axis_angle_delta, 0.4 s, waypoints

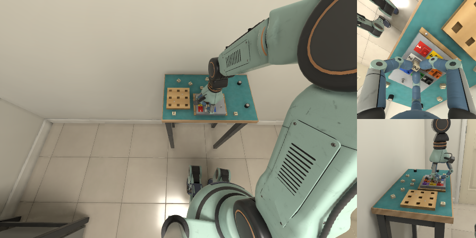R 388 108 840, -1 0 -100, 98 20 -1, 17, tips 0 -17 132, 14 8 133, -14 8 132. Base. Camera 36 217 1429, 41 5 -91, 11 -99 0

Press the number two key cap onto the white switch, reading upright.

position: 0.0 0.0 -1.2; gripper: 0.2; thumb: 0.0 0.3 -0.2; index: -0.6 -0.3 -0.4; middle: 0.4 -0.2 -0.2
base: 0.0 0.0 0.0
